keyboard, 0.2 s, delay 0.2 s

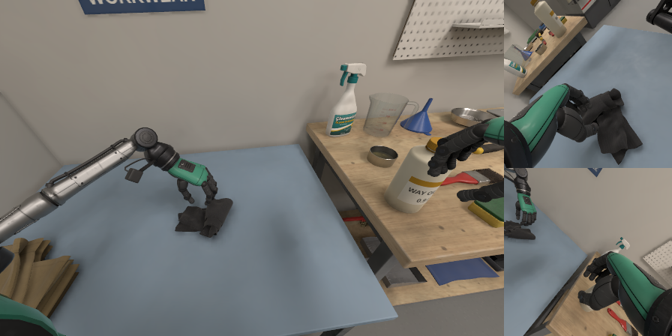R 294 204 209, -9 97 24, -34 -26 90, 30, tips 15 24 124, 21 69 125, 4 69 125, -13 70 122, -28 72 109. L -169 431 381, -1 100 -1, -100 -1 4, 31, tips 15 -24 124, 21 -70 125, 4 -70 125, -13 -70 122, -28 -72 109. Base. Head 14 33. Camera 1316, -2 63 77, 100 3 0

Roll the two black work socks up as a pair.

L> d19 f2 w3 e2 j1
